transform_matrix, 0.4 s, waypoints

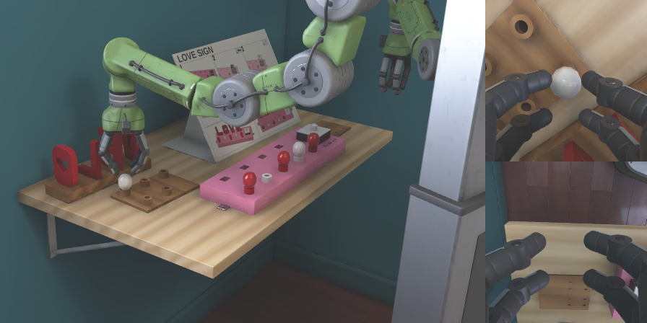R 405 -408 175, 0 0 -100, -35 94 0, 30, tips 18 -23 146, 18 23 147, -18 23 146, -18 -23 147. L 549 362 79, 0 1 -100, 47 88 1, 23, tips 18 20 147, 18 -20 146, -18 -20 146, -18 19 146. Base. Camera -723 1114 732, 69 -60 -40, -64 -76 4
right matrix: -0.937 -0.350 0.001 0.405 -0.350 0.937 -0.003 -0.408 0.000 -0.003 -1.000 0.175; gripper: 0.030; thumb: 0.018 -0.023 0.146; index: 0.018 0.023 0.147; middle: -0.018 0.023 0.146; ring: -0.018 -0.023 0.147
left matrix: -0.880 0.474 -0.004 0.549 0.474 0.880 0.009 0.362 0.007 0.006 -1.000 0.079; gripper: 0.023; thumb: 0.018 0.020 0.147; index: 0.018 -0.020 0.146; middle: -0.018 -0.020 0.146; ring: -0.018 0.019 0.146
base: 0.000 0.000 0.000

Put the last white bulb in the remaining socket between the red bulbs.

right matrix: -0.936 -0.353 0.002 0.405 -0.353 0.936 0.001 -0.408 -0.002 0.000 -1.000 0.175; thumb: 0.018 -0.024 0.146; index: 0.018 0.022 0.147; ring: -0.018 -0.024 0.146
left matrix: -0.881 0.474 -0.003 0.547 0.474 0.880 0.012 0.362 0.008 0.009 -1.000 0.051; gripper: 0.022; thumb: 0.018 0.019 0.146; index: 0.018 -0.019 0.146; middle: -0.018 -0.019 0.146; ring: -0.018 0.019 0.147
